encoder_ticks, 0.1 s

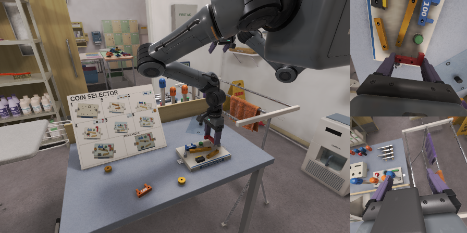R joints 36 5 -31 109 0 -99 32, 608 -71 419, 70 0 -72, 0 -100 0, 94. L joints 58 42 -108 118 -64 -40 72, 250 179 59, 0 0 -100, 100 2 0, 68. Torso joints 676. Base. Camera -359 627 547, 83 -35 -45, -39 -92 -2
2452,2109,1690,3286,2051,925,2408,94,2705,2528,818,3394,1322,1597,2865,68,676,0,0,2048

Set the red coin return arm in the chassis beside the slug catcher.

2452,2109,1690,3286,2051,925,2408,94,2700,2526,817,3386,1330,1595,2857,58,676,0,0,2048
